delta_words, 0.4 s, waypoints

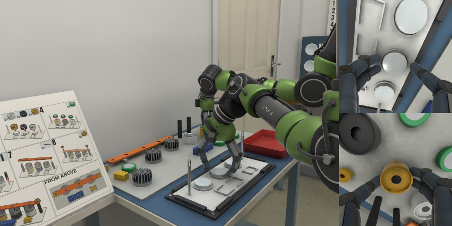R 140 348 1088, 0 100 0, 12 0 -99, 46, tips 0 -32 145, 12 32 147, -12 32 146. L 128 346 731, 0 100 0, -87 0 49, 51, tips 0 34 145, 12 -34 146, -12 -34 147. Base. Camera 375, -1 24 97, 100 4 0

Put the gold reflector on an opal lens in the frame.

R up 10 near 2 tipaway 0 close 15t500515496i500487497m500488498 L up 10 open 2t500501500i500499500m500499500 B501500500
